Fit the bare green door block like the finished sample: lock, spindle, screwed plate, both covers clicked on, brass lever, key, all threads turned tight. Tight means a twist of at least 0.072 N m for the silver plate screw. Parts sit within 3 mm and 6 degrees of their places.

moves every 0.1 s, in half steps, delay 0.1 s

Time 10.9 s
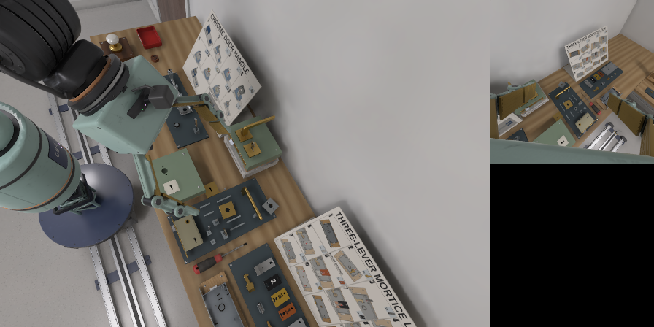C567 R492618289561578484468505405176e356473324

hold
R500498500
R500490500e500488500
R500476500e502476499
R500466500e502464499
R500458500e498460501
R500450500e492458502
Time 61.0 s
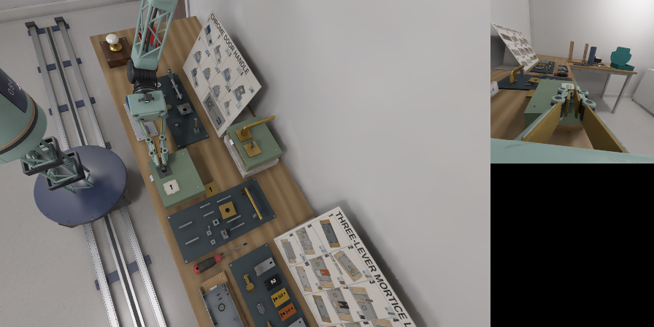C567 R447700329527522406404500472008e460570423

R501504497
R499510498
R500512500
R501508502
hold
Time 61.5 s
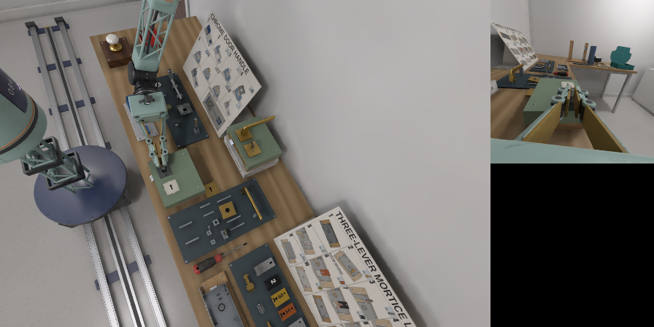C567 R447702329527522406404500472008e460571422

hold
R500504500
R500506500500500500507
hold
hold
hold
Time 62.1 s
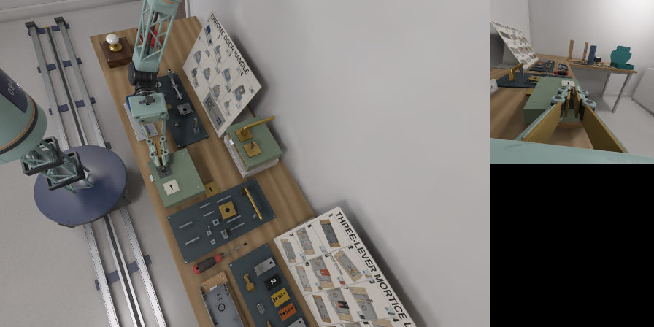C567 R447703329527522406404500472009e460572423

hold
hold
R505476506502502499540
R515452508504506495540
R541452479513520486540
R567468441522536477534
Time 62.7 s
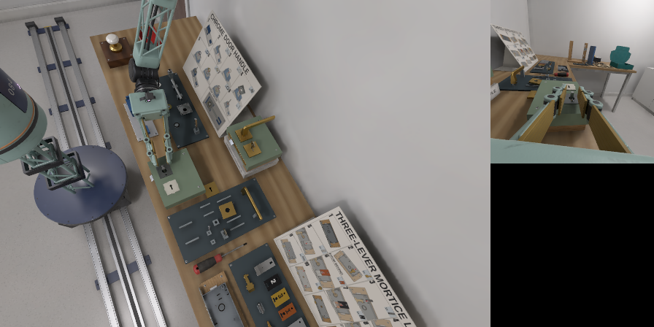C567 R449697330526523406403502474038e459565422

R571480419530548471500
R559484418536554464500
R552488422539556462500
R544494424541556461500
R535496428540556459500
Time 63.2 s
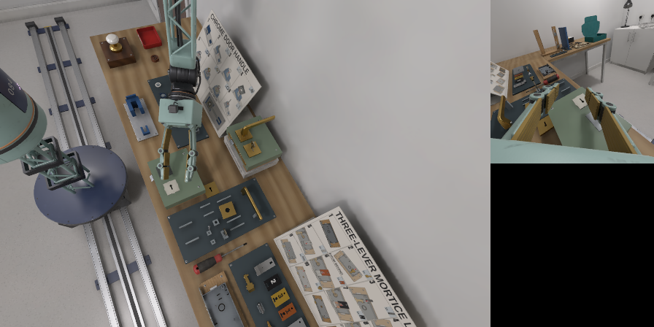C567 R465692311492546412407530523072e462535385

R531500433540556459500
R526506435539554462500
R522508437539554462500
R521514440539554462500
R522518442540554459500
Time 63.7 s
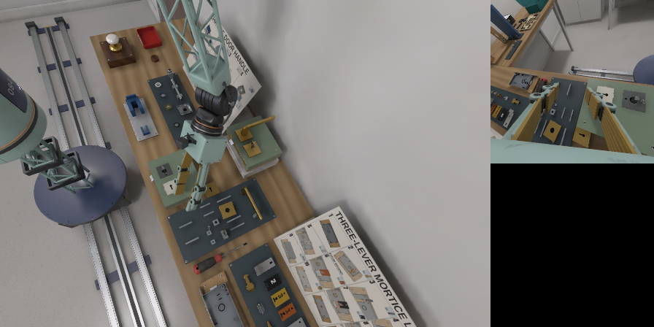C567 R473692293474579444450539577072e455515345

R521522444538552460500
R519522450535546467500
R518526455532540470500
R521532458528536472500
R523536457523532475500
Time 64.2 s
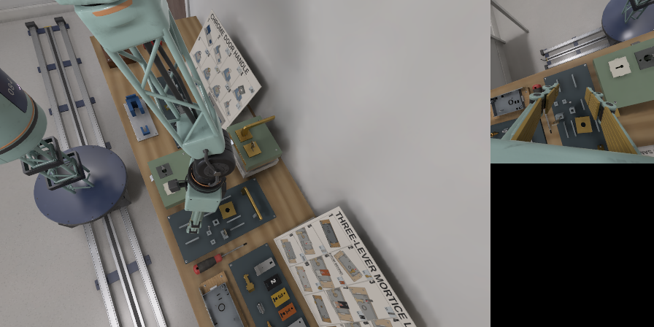C567 R480698278485597482503518598072e444509311

R528544459520528478500
R525556469516520483500
R515564481510510488500
R506546495
R499520503501500497500
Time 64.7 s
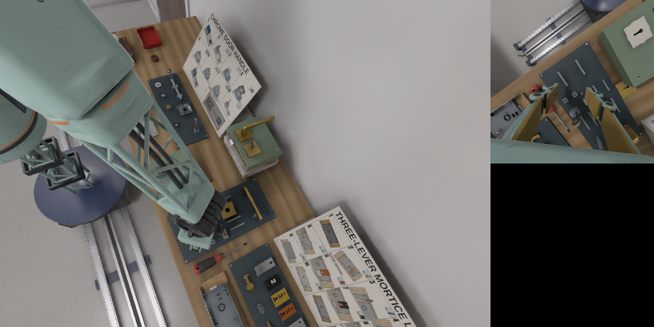C567 R487710267499600500527500596072e441520292

hold
R496502505
hold
hold
R501510502
